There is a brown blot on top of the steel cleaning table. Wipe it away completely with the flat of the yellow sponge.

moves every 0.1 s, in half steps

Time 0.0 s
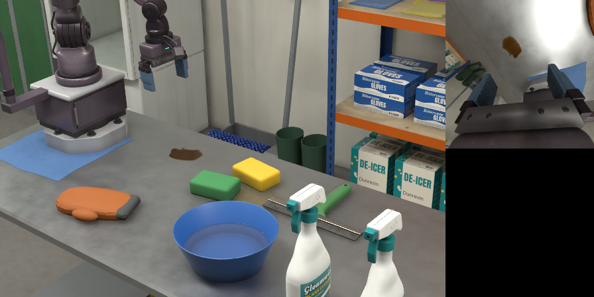C527 R458675686507600500424505435094e398582708

hold
R506506496498500498500
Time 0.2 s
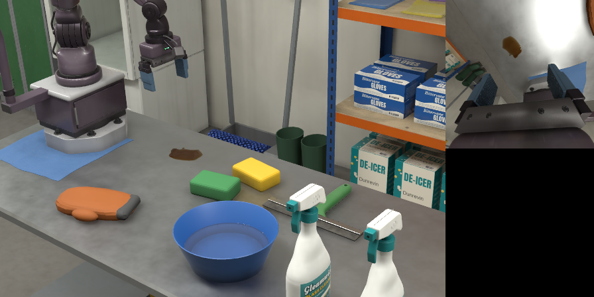C527 R459675686507600499424505435094e398582708

R518514489496500496500
R535526479490500492500
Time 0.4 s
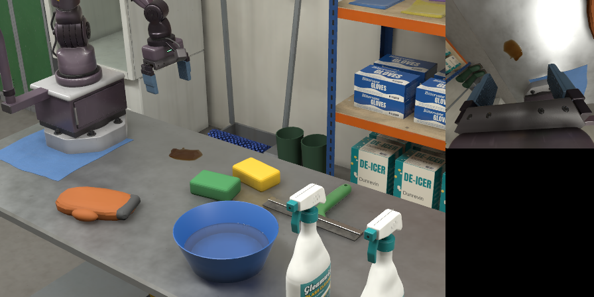C527 R461677685509600497424505435094e399583706

R551540468484500489500
R564552459479500485500
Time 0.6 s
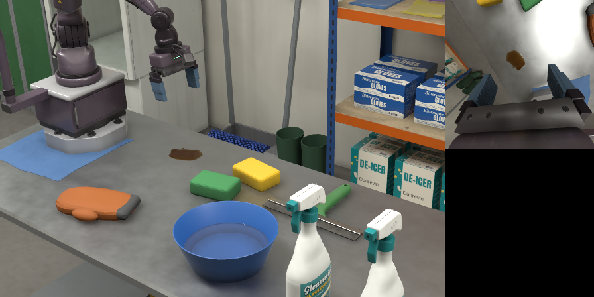C527 R467682681514599490425504434094e403586702

R574558455477500483500
R578560453477500483500
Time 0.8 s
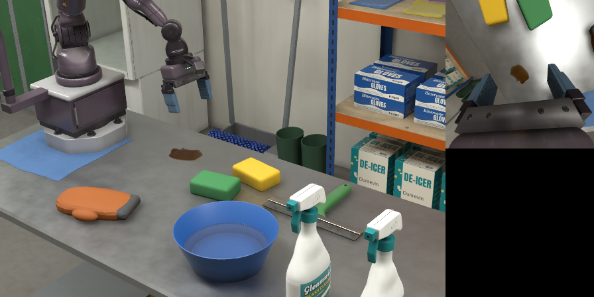C527 R476689676520596482425503434094e411589697

R578560451477500483500
R578558451475500481500
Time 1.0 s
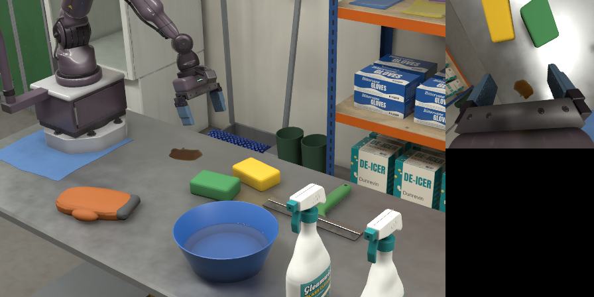C527 R484696671526593474425502434094e420594695

R578558451475502481500
R574554453477502483500
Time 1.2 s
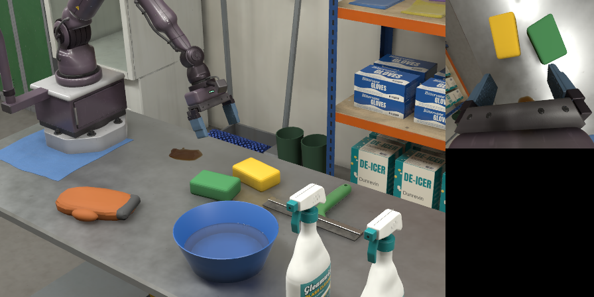C527 R491701667530590468425502434094e431599697

R566548457479500485500e587552529
R561544464481500485500e558556500
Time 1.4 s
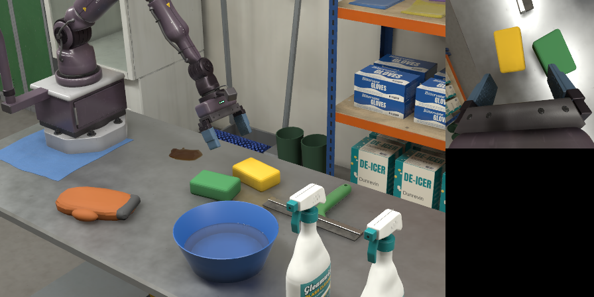C527 R499708662536584460425501434094e440605700

R555538466483500487500
R547530470486500489500
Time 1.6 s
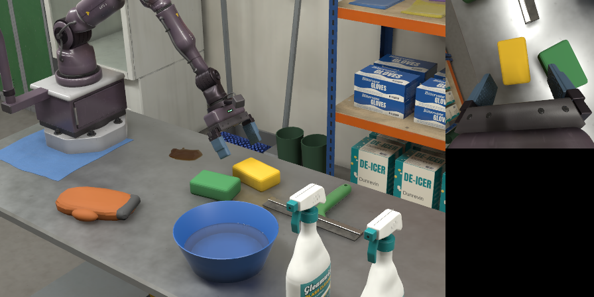C527 R505712658540580456425500434094e444611698

R533520479490500490500
R522512487494500494500
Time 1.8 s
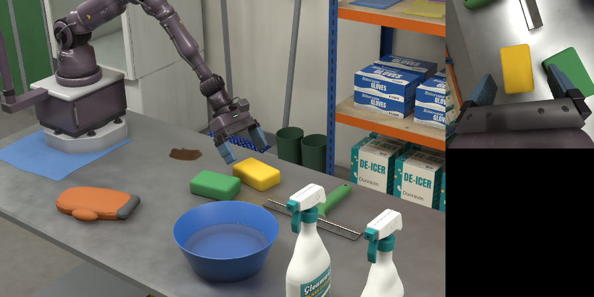C527 R508714657542578454425500433094e446615695

R510506492
R502502498498500498500
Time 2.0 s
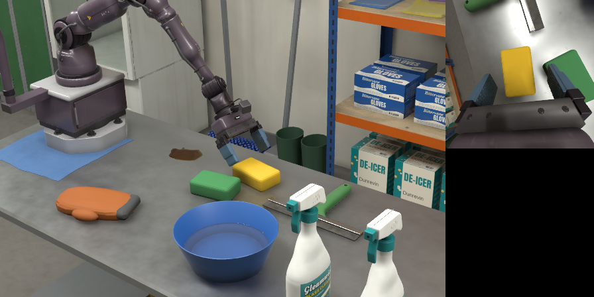C527 R509715656542577452425500434094e446617695

hold
hold
